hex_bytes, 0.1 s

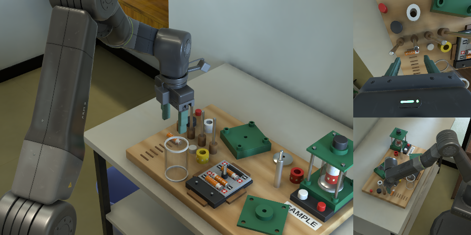R -7 850 1134, 0 100 0, 57 0 -82, 64. Base. Camera 946, 0 59 80, 100 0 0

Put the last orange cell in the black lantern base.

7FD7FD8387FC7F97A66BC800800800
